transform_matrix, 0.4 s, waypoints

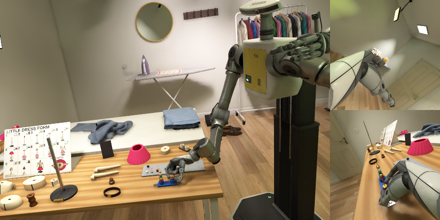R 634 105 770, 56 52 -64, 71 -71 4, 12, tips 16 30 122, 18 70 125, 7 47 72, -11 45 64. L 329 530 1380, 97 -19 -11, -20 -98 -9, 104, tips 9 10 133, 25 -112 135, 6 -113 135, -11 -113 131. Base. Camera 800 1211 1481, -15 -94 -30, -97 20 -13
right matrix: 0.435 0.705 0.560 0.634 0.476 -0.708 0.522 0.105 0.765 0.039 -0.643 0.770; gripper: 0.012; thumb: 0.016 0.030 0.122; index: 0.018 0.070 0.125; middle: 0.007 0.047 0.072; ring: -0.011 0.045 0.064
left matrix: 0.093 -0.202 0.975 0.329 -0.111 -0.975 -0.192 0.530 0.989 -0.090 -0.113 1.380; gripper: 0.104; thumb: 0.009 0.010 0.133; index: 0.025 -0.112 0.135; middle: 0.006 -0.113 0.135; ring: -0.011 -0.113 0.131
base: 0.000 0.000 0.000

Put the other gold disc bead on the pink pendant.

right matrix: 0.452 0.707 0.544 0.613 0.495 -0.707 0.506 0.084 0.742 0.041 -0.669 0.788; gripper: 0.009; thumb: 0.016 0.032 0.122; index: 0.018 0.067 0.123; middle: 0.007 0.047 0.080; ring: -0.011 0.043 0.070
left matrix: 0.092 -0.202 0.975 0.329 -0.112 -0.975 -0.192 0.530 0.989 -0.091 -0.112 1.380
